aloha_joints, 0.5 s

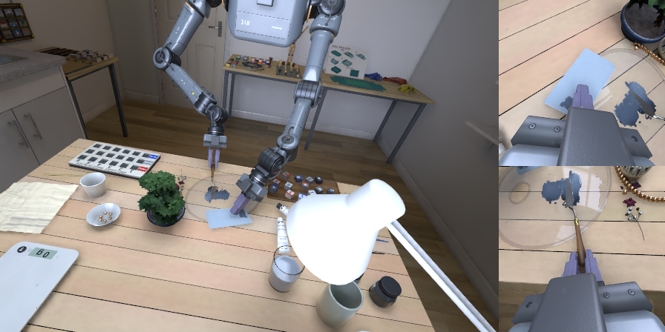R joints 20 31 -74 95 5 -54 56, 433 -73 20, 55 13 -82, 30 -95 5, 16. L joints 28 0 -12 45 -26 -33 -4, 653 81 21, 50 -38 -78, -61 -79 -1, 0. Torso joints 520. Base. Camera 1187 164 616, -80 -9 -59, -21 97 13
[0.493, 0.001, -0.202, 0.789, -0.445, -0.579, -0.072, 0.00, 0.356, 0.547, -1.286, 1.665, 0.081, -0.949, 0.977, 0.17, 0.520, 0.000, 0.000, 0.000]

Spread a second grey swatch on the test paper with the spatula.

[0.493, -0.001, -0.203, 0.780, -0.443, -0.578, -0.073, 0.00, 0.374, 0.418, -1.293, 1.586, 0.104, -1.008, 0.940, 0.00, 0.520, 0.000, 0.000, 0.000]
